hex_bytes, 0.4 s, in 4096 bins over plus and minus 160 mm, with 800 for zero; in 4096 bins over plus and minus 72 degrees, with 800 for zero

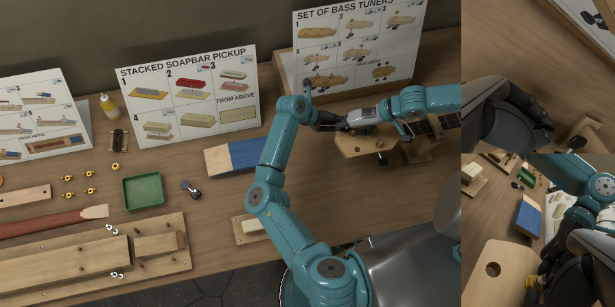R 362 1118 503, -2 100 1, -99 -2 14, 15, tips 17 26 107, 17 67 107, 7 44 74. L 351 1141 548, 99 11 -1, 11 -99 2, 0, tips 16 -39 124, 25 -54 125, 7 -54 126. Base. Camera 1273, 0 93 36, 100 0 0

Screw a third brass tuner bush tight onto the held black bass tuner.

80881A8028028164B5D89800800800800800800800800800800800800800800800FFF7EF7FF7F7800800800800800800800800800
